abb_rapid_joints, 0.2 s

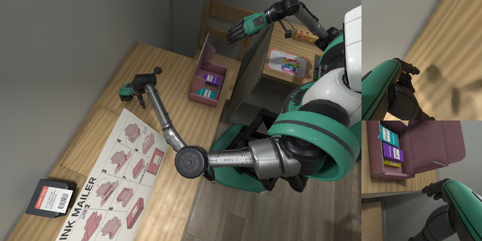R joints 24 56 -6 133 67 -75 -32, 460 -206 969, 42 -15 -89, 39 92 3, 96, tips 15 -13 123, 21 105 124, 4 107 125, -13 107 121, -28 104 103. L joints 67 45 -56 75 39 -72 30, 651 352 856, -10 21 -97, -99 -16 7, 72, tips 15 13 123, 15 -105 124, 6 -43 74, -10 -40 67, -22 -39 60. Torso joints 224. Base. Camera 238 504 1570, 23 -29 -93, -75 -66 2
T_ROB_R: MoveAbsJ [24.4,56.1,-5.9,133.0,67.0,-74.9,-32.0], vmax, fine, tool0;
T_ROB_R: g_MoveTo 96.0;
T_ROB_R: Set_thumb [15.2,-12.6,122.9];
T_ROB_R: Set_index [21.2,105.3,124.4];
T_ROB_R: Set_middle [4.1,106.6,125.4];
T_ROB_R: Set_ring [-12.6,106.7,121.1];
T_ROB_R: Set_little [-27.9,103.6,102.6];
T_ROB_L: MoveAbsJ [67.5,45.2,-55.7,75.5,39.1,-72.3,30.4], vmax, fine, tool0;
T_ROB_L: g_MoveTo 71.6;
T_ROB_L: Set_thumb [15.3,12.6,122.9];
T_ROB_L: Set_index [15.3,-104.6,124.1];
T_ROB_L: Set_middle [6.1,-43.5,74.2];
T_ROB_L: Set_ring [-10.2,-40.1,66.6];
T_ROB_L: Set_little [-21.6,-39.2,59.8];
Set_torso [224.0];
Set_base [0.0,0.0,0.0];

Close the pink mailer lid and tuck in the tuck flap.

T_ROB_R: MoveAbsJ [24.2,56.1,-6.0,132.9,66.8,-74.7,-32.1], vmax, fine, tool0;
T_ROB_R: Set_thumb [15.7,-12.3,122.7];
T_ROB_R: Set_index [21.5,104.7,124.6];
T_ROB_R: Set_middle [4.1,106.8,125.4];
T_ROB_R: Set_ring [-12.6,106.8,121.1];
T_ROB_R: Set_little [-28.1,104.9,102.3];
T_ROB_L: MoveAbsJ [61.5,53.1,-49.6,87.2,55.4,-68.6,27.0], vmax, fine, tool0;
T_ROB_L: g_MoveTo 70.9;
T_ROB_L: Set_thumb [15.4,12.2,123.0];
T_ROB_L: Set_index [15.4,-105.8,123.4];
T_ROB_L: Set_middle [6.0,-43.5,74.1];
T_ROB_L: Set_ring [-10.2,-40.3,66.5];
T_ROB_L: Set_little [-21.1,-38.5,60.6];
Set_torso [225.2];
Set_base [0.1,0.0,0.0];
